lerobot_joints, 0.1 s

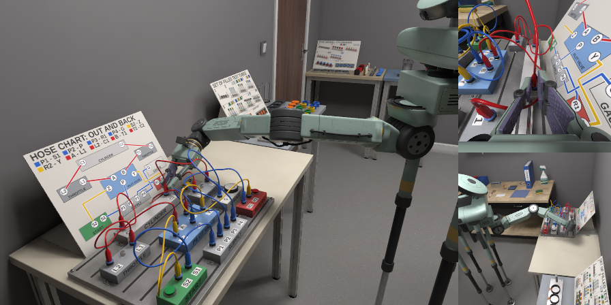R joints -10 101 115 65 -52 -101 65, 939 -17 80, 43 80 -43, 88 -47 0, 11. Torso joints 607. Base. Camera 743 890 579, 0 -92 -40, -100 1 -3
{"j1.pos": -9.9, "j2.pos": 100.8, "j3.pos": 114.8, "j4.pos": 64.8, "j5.pos": -52.1, "j6.pos": -100.8, "j7.pos": 65.1, "grip.pos": 9, "t1.pos": 607.3, "forward.pos": 0.0, "left.pos": 0.0, "turn_left.pos": 0.0}

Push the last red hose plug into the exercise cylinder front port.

{"j1.pos": -9.9, "j2.pos": 100.8, "j3.pos": 114.8, "j4.pos": 64.8, "j5.pos": -52.1, "j6.pos": -100.8, "j7.pos": 65.1, "grip.pos": 40, "t1.pos": 607.3, "forward.pos": 0.0, "left.pos": 0.0, "turn_left.pos": 0.0}
